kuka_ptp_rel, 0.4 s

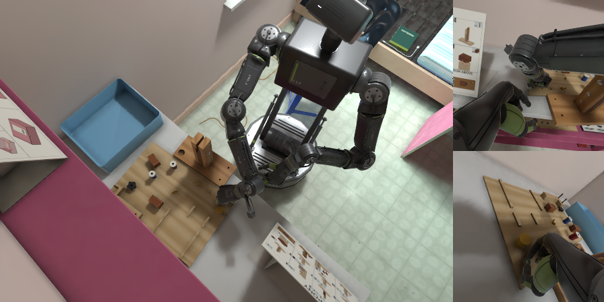R joints 77 0 -104 49 54 -84 114, 613 -77 13, 0 0 -100, 57 -82 0, 4, tips 17 32 107, 18 59 108, 7 44 69, -10 40 61, -21 39 56. L joints 24 25 -43 121 19 -65 80, 453 -10 109, 9 -70 -71, -99 -14 1, 15, tips 15 -25 124, 15 -68 125, 7 -43 74, -10 -40 66, -21 -39 59. Torso joints 403. Base. Camera 825 35 1261, -32 -17 -93, -50 87 1

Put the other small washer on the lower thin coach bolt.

R: PTP_REL {A1 0.99, A2 0.64, A3 0.58, A4 1.48, A5 0.24, A6 -1.15, A7 -0.06}
R: GRIP(0.8)
R: SET_middle({middle_x 0.0, middle_y 0.0, middle_z -1.2})
R: SET_ring({ring_x 0.0, ring_y 0.9, ring_z -0.3})
L: GRIP(14.5)
